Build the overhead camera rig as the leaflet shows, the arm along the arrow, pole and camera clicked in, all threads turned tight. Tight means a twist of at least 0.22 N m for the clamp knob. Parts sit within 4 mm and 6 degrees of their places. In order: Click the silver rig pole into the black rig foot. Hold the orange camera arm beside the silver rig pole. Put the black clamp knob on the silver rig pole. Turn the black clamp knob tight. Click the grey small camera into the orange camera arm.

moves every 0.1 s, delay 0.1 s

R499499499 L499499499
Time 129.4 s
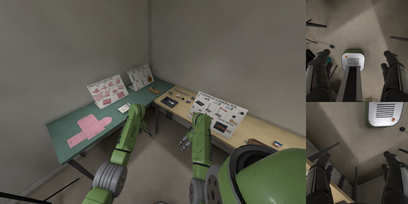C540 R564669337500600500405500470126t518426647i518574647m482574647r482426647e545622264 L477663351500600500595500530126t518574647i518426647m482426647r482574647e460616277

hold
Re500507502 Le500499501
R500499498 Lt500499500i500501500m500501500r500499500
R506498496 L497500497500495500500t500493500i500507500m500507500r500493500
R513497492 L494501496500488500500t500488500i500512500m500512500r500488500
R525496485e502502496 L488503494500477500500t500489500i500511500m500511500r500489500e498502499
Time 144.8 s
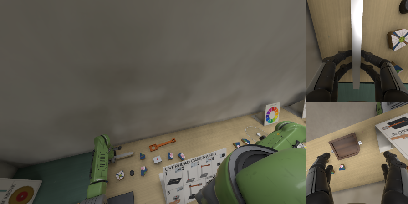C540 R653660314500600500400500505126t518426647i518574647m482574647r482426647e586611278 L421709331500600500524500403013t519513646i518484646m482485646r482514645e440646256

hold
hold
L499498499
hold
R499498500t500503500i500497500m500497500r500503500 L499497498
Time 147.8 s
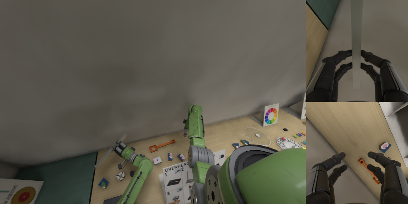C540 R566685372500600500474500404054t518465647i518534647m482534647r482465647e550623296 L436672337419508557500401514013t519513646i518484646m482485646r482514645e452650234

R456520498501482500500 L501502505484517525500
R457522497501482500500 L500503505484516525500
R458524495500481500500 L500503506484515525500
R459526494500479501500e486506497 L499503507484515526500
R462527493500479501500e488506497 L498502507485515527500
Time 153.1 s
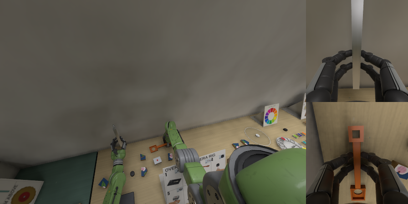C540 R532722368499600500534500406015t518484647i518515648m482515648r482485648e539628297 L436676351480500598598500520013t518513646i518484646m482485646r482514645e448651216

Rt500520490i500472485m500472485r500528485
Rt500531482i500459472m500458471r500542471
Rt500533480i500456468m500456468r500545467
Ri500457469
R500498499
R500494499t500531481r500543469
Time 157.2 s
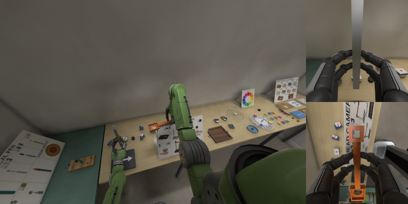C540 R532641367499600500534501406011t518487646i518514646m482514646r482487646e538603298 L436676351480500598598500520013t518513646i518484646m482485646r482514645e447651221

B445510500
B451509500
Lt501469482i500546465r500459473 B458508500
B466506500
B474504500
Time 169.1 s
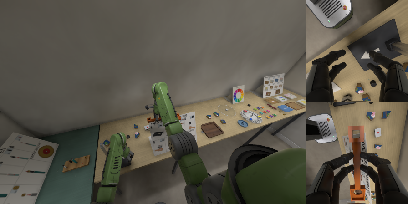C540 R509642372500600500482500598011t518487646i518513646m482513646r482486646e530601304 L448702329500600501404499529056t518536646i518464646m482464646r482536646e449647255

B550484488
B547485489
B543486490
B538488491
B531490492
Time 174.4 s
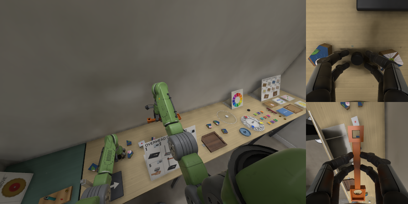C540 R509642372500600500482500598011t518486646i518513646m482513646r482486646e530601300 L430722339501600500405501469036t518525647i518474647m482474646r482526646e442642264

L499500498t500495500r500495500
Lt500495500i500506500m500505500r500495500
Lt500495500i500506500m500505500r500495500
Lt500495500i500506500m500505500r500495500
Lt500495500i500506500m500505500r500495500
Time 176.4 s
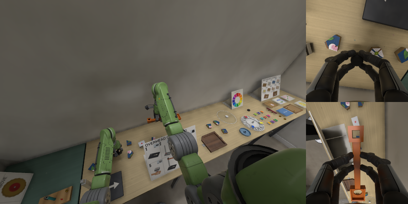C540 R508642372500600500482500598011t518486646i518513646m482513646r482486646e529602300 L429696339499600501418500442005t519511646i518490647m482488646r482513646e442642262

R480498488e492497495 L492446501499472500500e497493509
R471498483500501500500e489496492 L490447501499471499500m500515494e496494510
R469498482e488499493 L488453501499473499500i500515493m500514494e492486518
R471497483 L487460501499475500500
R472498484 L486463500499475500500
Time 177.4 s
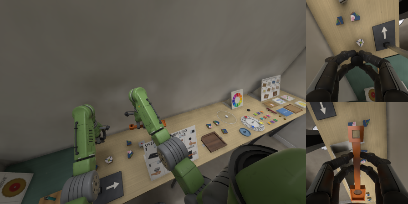C540 R476641355500600500485500599011t518486646i518513646m482513646r482486646e517602293 L410651338500600500517500401005t518511646i518490646m482488646r482512646e433616270

R475499486 L464478489500464500500
R486498491500501501500r500544468e494498498 L472486491500473500500
R496499495 L483492493500484501500
R501499498 L493496496500492501500t500492496i501513495m501512495r501488495
L500498498t500493497i501510496m501509496r501490496
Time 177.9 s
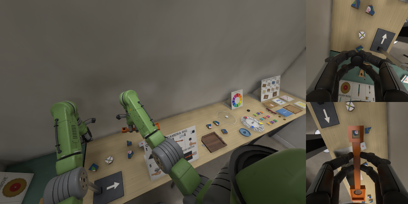C540 R469642351500600500486500599011t518486646i518513646m482513646r482486646e514603292 L398645334500600500556500417005t519511646i518490646m482488646r482512646e429610269

Li501510496
Lr501490496
Lt499493497m501510496r501490496
hold
R501499499
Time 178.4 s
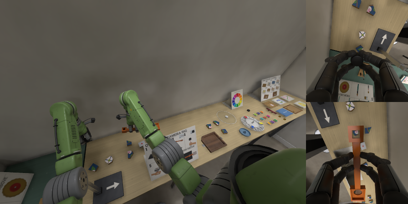C540 R469642351500600500486500599011t518486646i518513646m482513646r482486646e514603292 L397645334500600500557500418006t519511646i518489646m482488646r482513646e428610269

hold
R502499500
hold
hold
hold
B497502502
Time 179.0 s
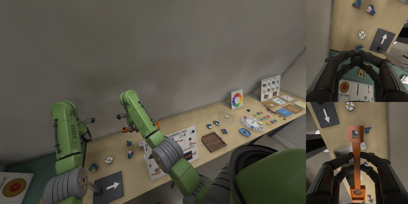C540 R469642351500600500486500599011t518486646i518513646m482513646r482486646e514603292 L397645334500600500557500418006t518511646i518489646m482488646r482513646e428610269

B489507507
B477515515
B465522522
B456527528
B451530531
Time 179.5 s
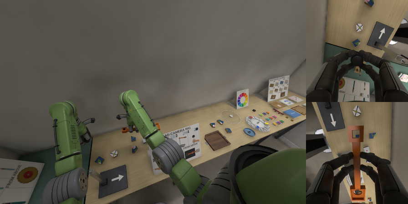C540 R469642349499600499486501599011t518486646i518513646m482513646r482486646e513603289 L397645332500600500557500418006t518511646i518489646m482488646r482513646e427610265

R499497495501500499500 B449532533
B450531532
B455527529
B462523524
B472517518
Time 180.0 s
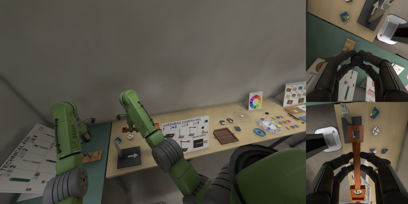C540 R470642352501600500486500599011t518486646i518513646m482513646r482486646e516603297 L398645335500600500557500418006t518511646i518489646m482488646r482513646e430610274

B484510510
hold
R502501503
hold
hold
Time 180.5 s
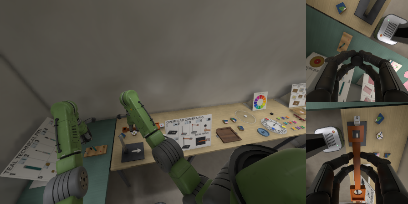C540 R469642352500600500486500599011t518486646i518513646m482513646r482486646e514603292 L397645335500600500557500418006t518511646i518489646m482488646r482513646e428610269

Li501511495m501510496r501490496
Li501511495m501510496r501490496
Li501511495m501510496r501490496
Li501511496m501510497r501490496
Li501511496m501510497r501490496
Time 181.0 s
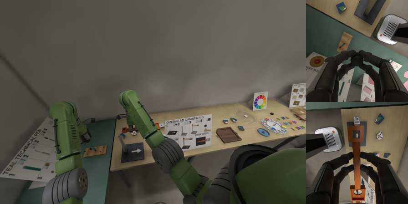C540 R469642351500600500486500599011t518486646i518513646m482513646r482486646e514603293 L397645335500600500557500418006t518511646i518489646m482487646r482513646e428610270

Li501511496m501510496r501490496
R499500500 Li501511495m501510496r501490496
R493501498 Li501511495m501510496r501490496
R485504496 Li501511495m501510496r501490496
R479508496 Li501511496m501510496r501490496
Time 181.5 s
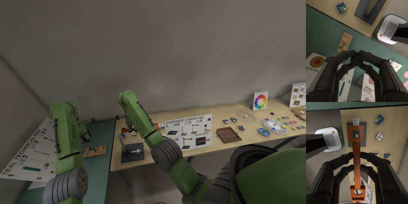C540 R466643351500600500486500599011t518486646i518513646m482513646r482486646e511603293 L397645334500600500557500418006t518511646i518489646m482487646r482513646e428610269

R479511497500501500500 Li501511496m501510496r501490496
R487512499 Li501511496m501510496r501490496
R496509499500500501500 Li501511495m501510496r501490496
R501504499 Li501511495m501510496r501490496
Li501511495m501510496r501490496
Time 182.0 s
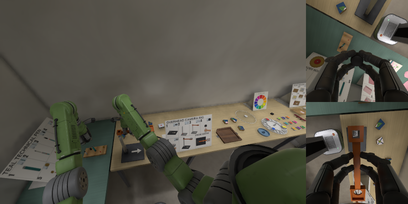C540 R460648350500600500486500599011t518486646i518513646m482513646r482486646e508607294 L397645334500600500557500418006t518511646i518489646m482487646r482513646e428610269

Li501511496m501510496r501490496
L501499498i501511496m501510496r501490496
Li501511496m501510496r501490496
Li502511495m502510496r502490496
Li502511495m502510496r502490496
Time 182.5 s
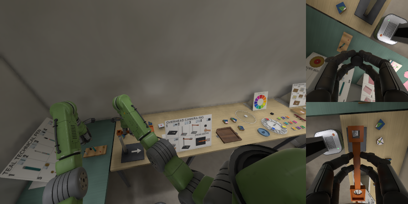C540 R459648351500600500486500599011t518486646i518513646m482513646r482486646e508607294 L397645334500600500557500418006t518511646i518489647m482487646r482513646e428610269

Li502511495m502510496r502490496
Li502511496m502510496r502490496
Li502511496m502510496r502490496
Li502511496m502510496r502490496
Li502511495m502510496r502490496
Li502511495m502510496r502490496
Li502511495m502510496r502490496
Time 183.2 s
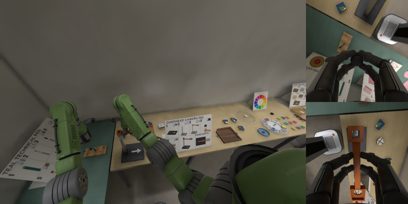C540 R459648350500600500486500599011t518486646i518513646m482513646r482486646e508607294 L397645334500600500557500418006t518511646i518489646m482487646r482513646e428610269

Li502511495m502510495r502490496
Li502511495m502510495r502490496
Li502511496m502510496r502490496
Li502511496m502510496r502490496
Li502511495m502510496r502490496
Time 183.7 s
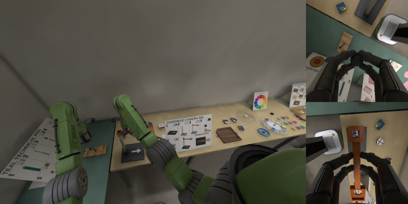C540 R459648350500600500486500599011t518486646i518513646m482513646r482486646e508607294 L397645334500600500557500418006t518511646i518489646m482487646r482513646e428610269

R500500498 Li502511495m502510496r502490496
R500502497 Li502511495m502510496r502490496
R500503498 Li502511496m502510496r502490496
R501504499500500499500 Li502511496m502510496r502490496
R501505499 Li502511496m502510496r502490496
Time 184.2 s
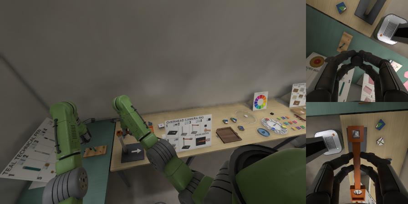C540 R459650350500600500486500599011t518486646i518513646m482513646r482486646e508608294 L397645334500600500557500418006t518511646i518489646m482487646r482513646e428610269

R502505499 Li502511495m502510496r502490496
R502505499 Li502511495m502510496r502490496
R502505499 Li502511495m502510496r502490496
R501505499 Li502511495m502510496r502490496
R501504499 Li502511495m502510496r502490496
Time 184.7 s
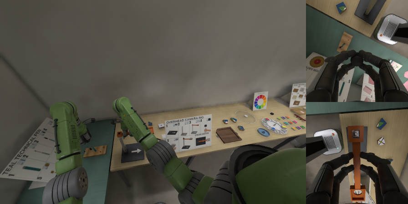C540 R459653350501600499486501599011t518486646i518513646m482513646r482486646e508610294 L397645334500600500557500418006t518511646i518489646m482487646r482513646e428610269

R501504499 Li502511496m502510496r502490496
R501505499 Li502511496m502510496r502490496
R501505499 Li502511496m502510496r502490496
R502504499 Li502511495m502510496r502490496
R502505499 Li502511495m502510496r502490496
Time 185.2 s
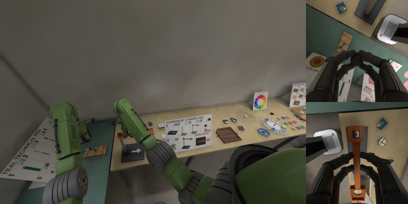C540 R459656350501600500486501599011t518486646i518513646m482513646r482486646e508612293 L397645334500600500557500418006t518511646i518489646m482487646r482513646e428610269

R501505499 Li502511495m502510496r502490496
R501505499 Li502511496m502510496r502490496
R501504499 Li502511496m502510496r502490496
R502505499 Li502511496m502510496r502490496
R501503499 Li502511495m502510496r502490496
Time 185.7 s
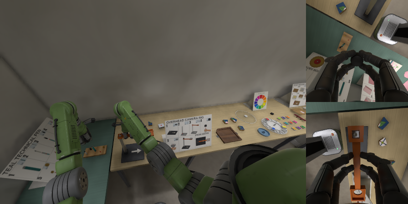C540 R459659350501600499486501599011t518486646i518513646m482513646r482486646e508614293 L397645334500600500557500418006t518511646i518489646m482487646r482513646e428610269

R501501499 Li502511495m502510496r502490496
Ri500457469 Li502511495m502510496r502490496
Li502511495m502510496r502490496
R501500499500500500500 Li502511496m502510496r502490496
Rt500517492i500473485m500472485r500528485 Li502511496m502510496r502490496
R502499499t500502499i500497499m500497499r500503499 Li502511496m502510496r502490496
R501498499t500499500i500501500m500501500r500499500 Li502511495m502510496r502490496
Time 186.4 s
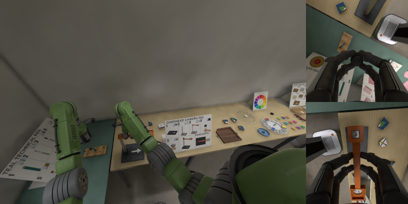C540 R459660350500600499486501599011t518486646i518513646m482513646r482486646e509614293 L397645334500600500557500418006t518511646i518489646m482487646r482513646e428610269

R501497499t500499500i500501500m500501500r500499500 Li502511495m502510496r502490496
Rt500499500i500501500m500501500r500499500 Li502511495m502510496r502490496
R501497499t500498500i500501500m500501500r500499500 Li502511495m502510496r502490496
R501492499t500492500i500508500m500508500r500492500 L503498499i502511496m502510496r502490496
R501481499t500486500i500514500m500514499r500487500 L505498500i502511496m502510496r502490496
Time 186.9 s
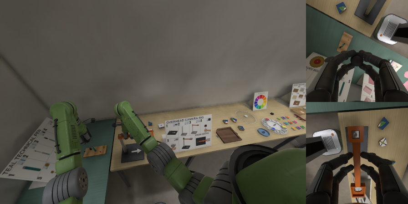C540 R459659350500600499486501599017t518483646i518516647m482517647r482483647e509614293 L397645334500600500557500418006t518511646i518489646m482487646r482513646e428610269

R507475500500500502500t500483500i500518500m500518500r500483500 L511498502i502511496m502510496r502490496
R518478501500500505500t500482500i500518500m500518500r500482500e504495502 L521498505i502511495m502510496r502490496e509495501
R529484502499500508500t500483500i500518500m500518500r500481500 L532497508500499500500i502511495m502510496r502490496
R536490504499500509500t500488500i500514500m500514500r500485500 L540496511i502511495m502510496r502490496
R539496504498500508500 L543497512i502511495m502510496r502490496
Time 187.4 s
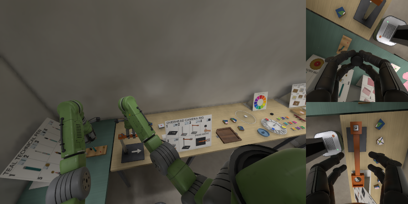C540 R467650351492600499486499599069t518456647i518542647m482542647r482458647e517614292 L408645338500600500557500418006t518511646i518489646m482487646r482513646e434610270

R539498504498500506500r500496499 L543497513500499500500i502511496m502510496r502490496
R538500504499500506500t500499500 L543499513i502511496m502510496r502490496
R537502505499500506500 L542501512i502511496m502510496r502490496
R533503504499500506500 L541503511501499499500i502512495m502511496r502489496
R526503503499500505500 L539505510i503511495m503510496r502490496
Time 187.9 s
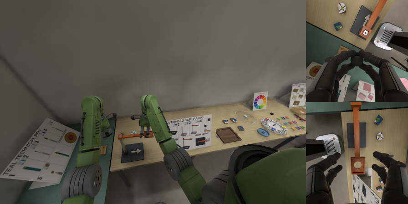C540 R485649353480598498486500599079t518452647i518547647m482547647r482452646e527617289 L428645344500600499558500419006t518511646i518489646m482487646r482513646e440610273

R518503501499500503500 L533507507500499500500i503511495m503510496r503490496
R509501500 L522507504i503511495m503510496r503490496
L511505501i503512495m503511496r503489496
R500500499500500500500 L504502499i503512495m503511496r503489496
L500499498501500499500i503511495m503511496r503489495
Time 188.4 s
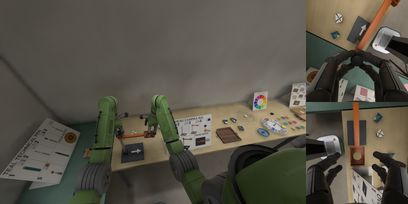C540 R493651355474597497486500599079t518452647i518547647m482548647r482452646e531619288 L443649348499600500559500420006t518511646i518490646m482487646r482513646e446614276

L499499498i503511495m503511496r503489495
Li503511496m503510496r503490496
Li503511496m503510496r503490496
R500499499 Li503511496m503510496r503490496
Li503511495m503510496r503490496
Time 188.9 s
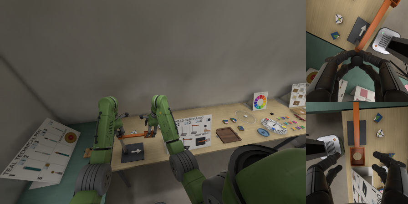C540 R493651355474597497486500599079t518452647i518547647m482548647r482452646e531619289 L443649348500600500559500420006t518511646i518489646m482487646r482512646e446614276

Li503511495m503510496r503490496
R499499498 Li503511495m503510496r503490496
L499499498i503511495m503510496r503490496
Li503511495m503510496r503490496
Li503511496m503510496r503490496
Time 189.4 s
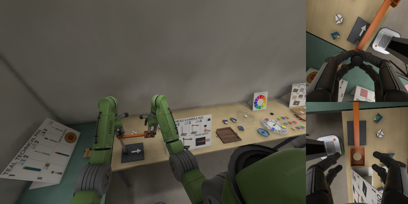C540 R492651355474597497486500599079t518452647i518547647m482548647r482452646e531619288 L443649348500600500559500419006t518511646i518489646m482487646r482512646e446614276

Li503511496m503510496r503490496
R500500499t500503500i500498500m500498500r500503500 Li503511496m503510496r503490496
R500505499500500501500t500505500i500495500m500496500r500505500 Li503511495m503510496r503490496
R500511499500500502500t500505500m500495500r500505500 Li503511495m503510496r503490496
R500517500499500503500t500504500i500495500m500495500r500505500 Li503511495m503510496r503490496
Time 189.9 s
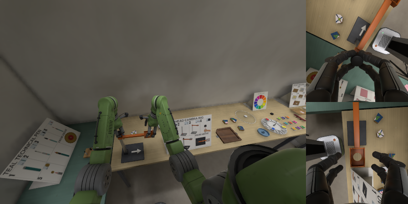C540 R492653355473596496486500599071t518457647i518544647m482544647r482456646e531621288 L443649348500600500559500419006t518511646i518489646m482487646r482512646e446614276

R500521500499500504500t500504500i500495500m500495500r500505500 Li503511495m503510496r503490496
R500520500t500505500i500495500m500495500r500505500 Li503511495m503510496r503490496
R500516499t500505500i500495500m500495500r500505500 Li503511496m503510496r503490496
R500510498t500505500i500495500m500495500r500505500 Li503511496m503510496r503490496
R500505498t500505500i500495500m500495500r500505500 Li503511496m503510496r503490496
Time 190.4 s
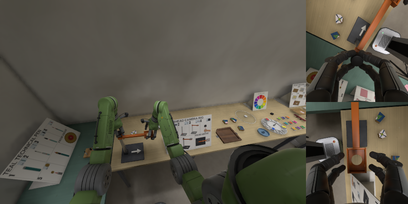C540 R492663355470595495486500599057t518463647i518537647m482537647r482463646e532627287 L442649348500600500559500419006t518511646i518489646m482487646r482512646e446614275

Rt500505500i500495500m500495500r500505500 Li503511495m503510496r503490496
Rt500505500i500495500m500495500r500505500 Li503511495m503510496r503490496
Rt500505500i500495500m500495500r500505500 Li503511495m503510496r503490496
Rt500499500i500499500m500495500r500505500 Li503511495m503510496r503490496
Rt500502500i500497500m500497500r500502500 Li503511495m503510496r503490496
Rt500506499i500492498m500492498r500507499 Li503511495m503510496r503490496
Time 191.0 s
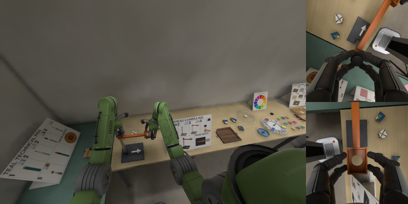C540 R492663355470595495486500599049t518467647i518533647m482532647r482468647e532627287 L442649348500600500559500419006t518511646i518489646m482487646r482512646e446614276

Rt500510498i500487497m500488497r500512497 Li503511496m503510496r503490496
R500499499t500511497i500485496m500486496r500514496 Li503511496m503510496r503490496
R500496499501500498500i500486497r500514497 Li503511496m503510496r503490496
R499494499501500497500r500513497 Li503511495m503510496r503490496
R499494498500500497500m500486497 Li503511495m503510496r503490496
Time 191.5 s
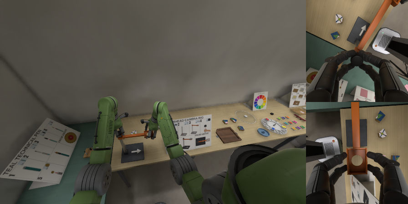C540 R492662355472596496486500599046t518469646i518531646m482531646r482469646e532626287 L442649348500600500559500419006t518511646i518489646m482487646r482512646e446614276

R500495498500500497500 Li503511495m503510496r503490496
R500496499 Li503511495m503510496r503490496
Li503511495m503510496r503490496
Li503511496m503510496r503490496
Li503511496m503510496r503490496
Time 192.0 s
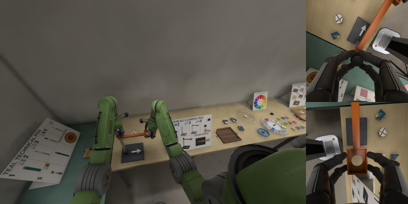C540 R492661355474597496486500599046t518469646i518531646m482531646r482469646e531625288 L442649348500600500559500419006t518511646i518489646m482487646r482512646e446614276

Li503511496m503510496r503490496
Li503511495m503510496r503490496
Li503511495m503510496r503490496
L500500498i503511495m503510496r503491496
L499501498i503511495m503510496r503490496
L499503498i503511496m503510496r503490496
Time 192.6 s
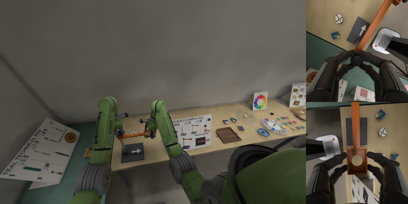C540 R492661355474597496486500599046t518469646i518531646m482531646r482469646e531625288 L442649348500600500559500419006t518511646i518489646m482487646r482513646e446614275

Re499501502 L499504498i503511496m503510496r503490496e500499499
L500505498i503511496m503510496r503490496
L500505498i503511495m503510496r503490496
L500505498i503511495m503510496r503490496
L500505499i503511495m503510496r503490496
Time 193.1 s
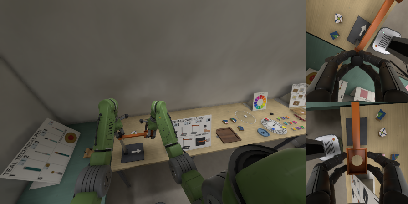C540 R492661355474597496486500599046t518469646i518531646m482531646r482469646e531626288 L442652348500600500559500419006t518511646i518489646m482487646r482513646e446615275

Re499501502 L500505499i503511495m503510496r503490496e500500500
L500505499i503511495m503510496r503490496
L500505498i503511496m503510496r503490496
Li503511496m503510496r503490496
L500499498t499491496i503513494m503512495r503488495
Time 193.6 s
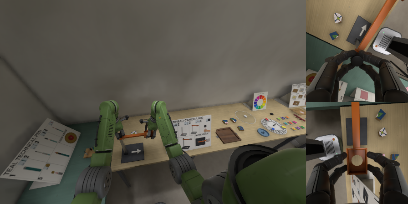C540 R492662355474597496486500599046t518469646i518531646m482531646r482469646e531627288 L442655348500600500559500419006t518511646i518490646m482488646r482513646e446617274

Li503513494m503512495r503488495
Li503513494m503513495r503488495
Li503513494m503512495r503488495
Li503513494m503512495r503488495
Li503513494m503512495r503488495
L500499499500511500500i503513495m503512495r503488496
L500499498500533500500i503513495m503512495r503488496
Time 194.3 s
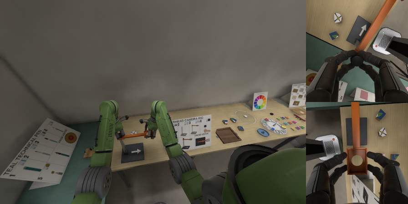C540 R492662355474597496486500599046t518469646i518531646m482531646r482469646e531627288 L442655348500600500558500418005t518511646i518490646m482488646r482512646e446616274

L500499498500550500500i503513494m503512495r503488495
L500499498500556500500i504514494m504513495r504487495
L500499498500557500500t499490496i504516493m504515494r504485494
L499499499500557500500i504516493m504515494r504486494
Re499501502 L499499499500557500500i504516493m504515494r504486494e500487499
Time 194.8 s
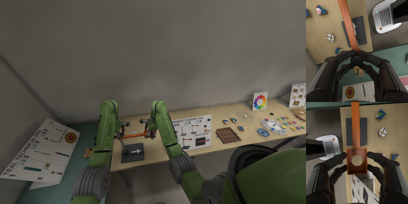C540 R492662355474597496486500599046t518469646i518531646m482531646r482469646e531627288 L442655347500600500468500405005t518511646i518490646m482488646r482512646e446612273

L500500498500557500500i504515493m504514494r504486494
L500500499500557500500i504515493m504514493r504486493
L500499499500557500500i504515493m504514493r504485493
L500499499500558500500i504515493m504514494r504485494
L500499499500557500500i504515493m504514494r504486494
